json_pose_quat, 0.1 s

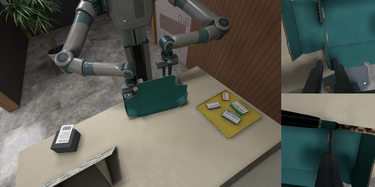R 555 -116 79, 1 0 -100, 0 -100 0, 0. L 453 120 118, 0 0 -100, 0 -100 0, 24. Base. Camera 1138 -107 790, -67 3 -74, 20 97 -14
{"right": {"position": [0.555, -0.116, 0.079], "rotation": [0.001, -1.000, 0.000, -0.003], "gripper": 0.000}, "left": {"position": [0.453, 0.120, 0.118], "rotation": [0.001, 1.000, -0.001, 0.000], "gripper": 0.024}, "base": [0.000, 0.000, 0.000]}

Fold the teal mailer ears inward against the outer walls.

{"right": {"position": [0.556, -0.117, 0.074], "rotation": [0.000, -1.000, 0.000, -0.002]}, "left": {"position": [0.455, 0.119, 0.116], "rotation": [0.001, 1.000, 0.003, 0.000], "gripper": 0.000}}
